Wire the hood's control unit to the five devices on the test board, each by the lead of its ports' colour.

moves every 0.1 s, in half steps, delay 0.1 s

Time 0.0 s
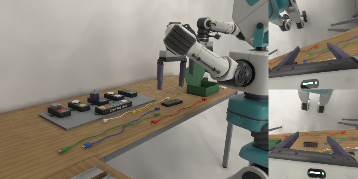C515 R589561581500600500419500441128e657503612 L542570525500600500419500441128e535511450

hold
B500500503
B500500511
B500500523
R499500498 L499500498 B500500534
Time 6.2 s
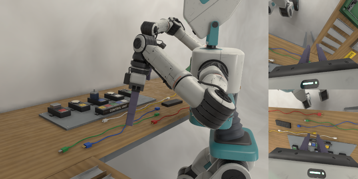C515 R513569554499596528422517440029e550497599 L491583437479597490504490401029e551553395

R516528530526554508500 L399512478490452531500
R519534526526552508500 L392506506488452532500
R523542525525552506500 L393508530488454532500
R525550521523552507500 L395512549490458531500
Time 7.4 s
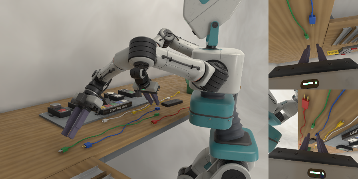C515 R528604566539573556416504554029e537516582 L435604457460573444579497439029e503522442

R506518499505510502500e492524506 L484516514e490490544
R504508500501504502500e493516510 L492504506499498503500
Re497508508
R500500500500500500500 L500500500
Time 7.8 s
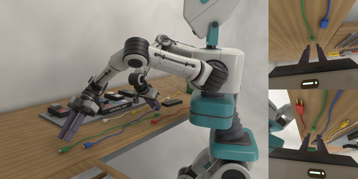C515 R530609566544571555422500562029e535522583 L431609461460571442582500443029e499522451

hold
hold
hold
L498496496
L498486486501500502500
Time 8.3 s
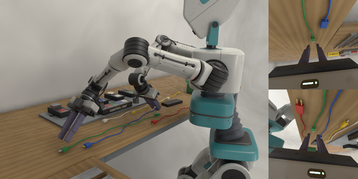C515 R530609566544571555422500562029e535523583 L431609461460571442582500443029e499522451

L495474471499498503500
L492464460497496504500
L492454449497494504500
L496444434497492504500
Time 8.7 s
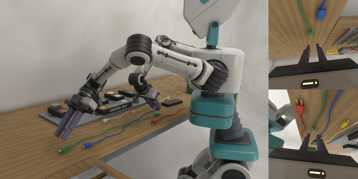C515 R530609566544571555422500562029e535523583 L429602454459569440583501444029e501519447

L499438423498492505500
L502434415498490505500
L511432409498488505500
L520436405500488504500
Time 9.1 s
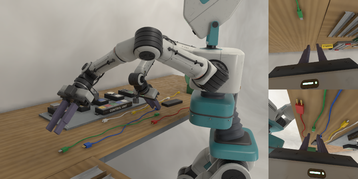C515 R530609566544571555422500562029e535523583 L430588436461567437587504450029e508514437

L527442401502488504500
L534450403503488501500
L544460409506490499500
L548474418509492500500
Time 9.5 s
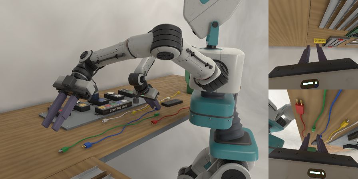C515 R530609566544571555422500562029e535523583 L438575412466569436591507459029e524512418

L549488429513494499500
L546502443514496496500
L541512456514500496500
L534520473511506495500
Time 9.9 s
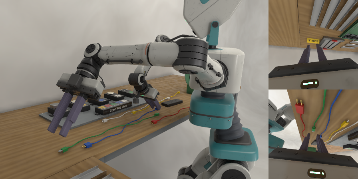C515 R530609566544571555422500562029e535523583 L447574400468575442592509461029e534519407

L523522487506514495500
L512520501500522496500e524564476
L501516513496526497500e517562483
L493512523493528499500e508560489
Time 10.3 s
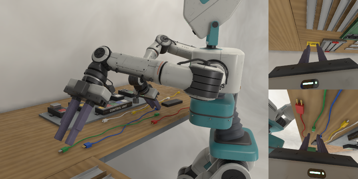C515 R530609566544571555422500562029e535523583 L451579398463578450586508450029e542534399

L486508535492530502500e496560497
L480502547492530502500e490556502
R500500500 L477496555492530502500e485554507
L473486561492530506500e478552515
